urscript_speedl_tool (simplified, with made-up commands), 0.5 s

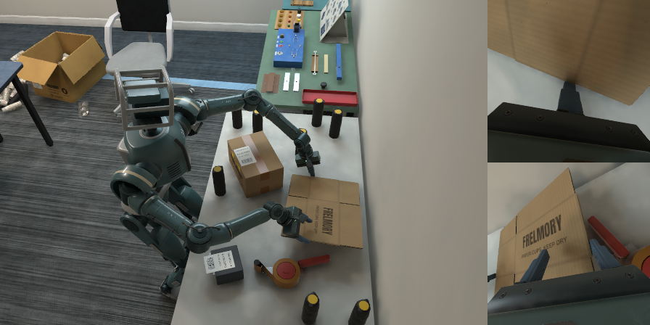R 206 1372 886, 68 73 2, -19 20 -96, 79. L 281 1480 1281, 30 94 -16, -94 32 12, 0. Base. Camera 1496, -3 73 68, 100 4 0

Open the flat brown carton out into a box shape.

right: speedl(in_tool([0.057, -0.050, -0.065, -0.01, 0.00, 0.00]), a=5)
right: rq_move(76)
left: speedl(in_tool([0.107, -0.002, -0.002, 0.00, 0.60, -0.20]), a=5)
left: rq_move(247)
set_base([0.000, 0.000, -0.002])
